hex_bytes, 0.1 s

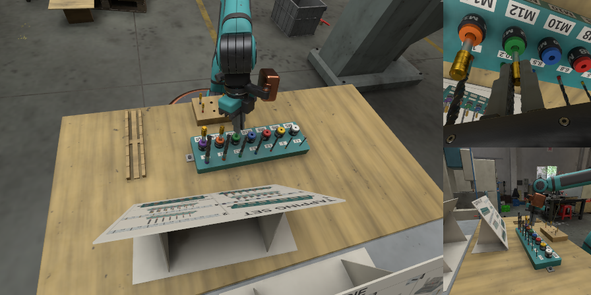R 109 519 428, 18 97 -18, 68 1 73, 9. Camera 627, 9 83 56, 99 -11 0

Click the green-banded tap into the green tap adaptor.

7FB8027F7800800800FFF
